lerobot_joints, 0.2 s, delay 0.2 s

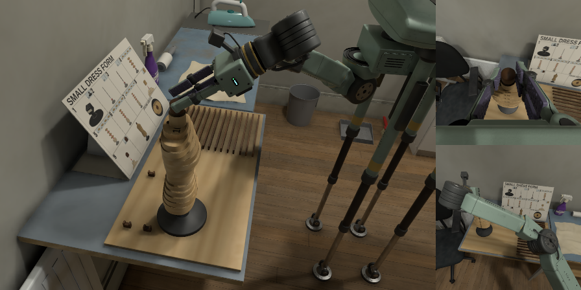R joints -26 117 -74 54 -131 98 62, 746 504 390, 83 9 -56, 10 -99 0, 29. Torso joints 602. Base. Camera 643 1059 756, 3 -76 -65, -100 -8 4
{"j1.pos": -26.1, "j2.pos": 117.0, "j3.pos": -74.3, "j4.pos": 53.8, "j5.pos": -131.5, "j6.pos": 98.4, "j7.pos": 62.4, "grip.pos": 24, "t1.pos": 601.6, "forward.pos": 0.0, "left.pos": 0.0, "turn_left.pos": 0.0}

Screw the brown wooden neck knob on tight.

{"j1.pos": -42.7, "j2.pos": 118.2, "j3.pos": -83.7, "j4.pos": 29.2, "j5.pos": -138.1, "j6.pos": 101.1, "j7.pos": 64.5, "grip.pos": 21, "t1.pos": 601.5, "forward.pos": 0.1, "left.pos": 0.0, "turn_left.pos": 0.0}
